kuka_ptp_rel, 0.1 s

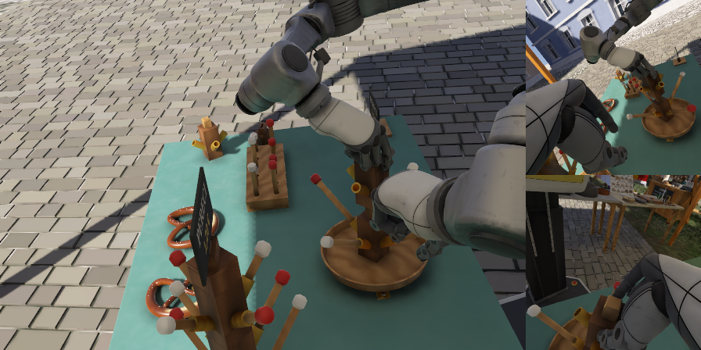R joints 70 42 -70 79 -58 89 114, 505 -77 252, -31 -19 -93, -51 86 0, 25, tips 14 21 134, 17 75 136, 7 49 68, -12 47 60. L joints 65 77 -58 111 129 -50 -37, 579 208 321, -8 -29 -96, -27 93 -26, 12, tips 15 -31 134, 16 -71 136, 7 -47 80, -11 -44 71. Torso joints 724. Base. Camera 835 670 772, -15 -83 -54, -96 25 -13

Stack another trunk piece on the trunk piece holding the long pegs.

R: PTP_REL {A1 0.03, A2 -0.06, A3 -0.02, A4 -0.04, A5 0.00, A6 0.00, A7 0.03}
R: GRIP(9.3)
L: PTP_REL {A1 -0.05, A2 0.02, A3 0.04, A4 -0.06, A5 0.07, A6 -0.04, A7 -0.10}
L: GRIP(12.0)
